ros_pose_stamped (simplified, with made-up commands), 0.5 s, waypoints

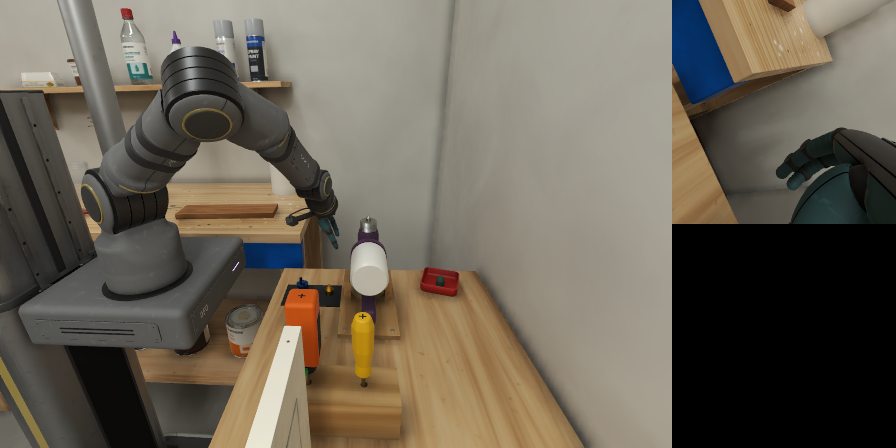R 380 275 120, 31 7 -95, -16 99 2, 51, tips 13 8 105, 18 71 105, 3 71 105. Base. Camera 452 -500 486, -8 92 -38, 100 8 -2
pose: {position: {x: 0.3804, y: 0.2749, z: 0.1204}, orientation: {x: -0.075, y: 0.984, z: 0.023, w: 0.158}}
gripper: {position: 0.0506}
thumb: {thumb_x: 0.0125, thumb_y: 0.0078, thumb_z: 0.1045}
index: {index_x: 0.0176, index_y: 0.0709, index_z: 0.1050}
middle: {middle_x: 0.0030, middle_y: 0.0711, middle_z: 0.1049}
base: {forward: 0.0000, left: 0.0000, turn_left: 0.000}

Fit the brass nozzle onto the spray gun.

pose: {position: {x: 0.3552, y: 0.1937, z: 0.0552}, orientation: {x: -0.177, y: 0.968, z: 0.033, w: 0.177}}
gripper: {position: 0.0502}
thumb: {thumb_x: 0.0126, thumb_y: 0.0077, thumb_z: 0.1045}
index: {index_x: 0.0176, index_y: 0.0710, index_z: 0.1050}
middle: {middle_x: 0.0030, middle_y: 0.0708, middle_z: 0.1052}
base: {forward: 0.0000, left: -0.0001, turn_left: 0.000}
